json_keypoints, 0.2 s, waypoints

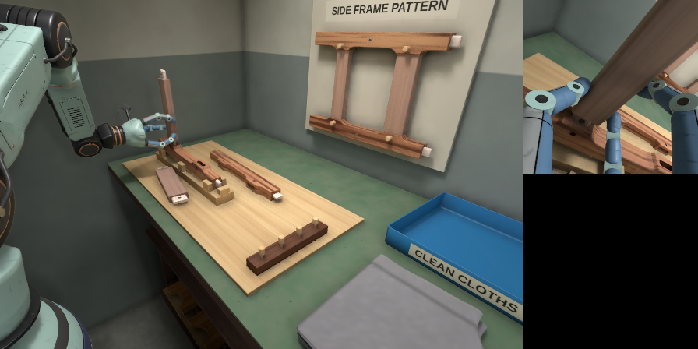R 500 435 163, 99 -12 -6, -11 -99 10, 50, tips 0 -34 150, 28 24 149, -22 17 148. Base. Camera 24 -461 467, 64 62 -45, 69 -72 -1
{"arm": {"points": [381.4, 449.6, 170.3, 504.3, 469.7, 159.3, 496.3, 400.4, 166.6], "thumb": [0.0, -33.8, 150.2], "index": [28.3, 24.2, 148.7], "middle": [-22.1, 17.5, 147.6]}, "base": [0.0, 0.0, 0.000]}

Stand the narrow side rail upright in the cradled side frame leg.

{"arm": {"points": [380.4, 449.5, 164.4, 502.4, 462.3, 154.0, 496.1, 407.8, 159.8], "thumb": [0.0, -18.7, 146.4], "index": [22.5, 12.1, 146.7], "middle": [-22.1, 11.1, 146.6]}}
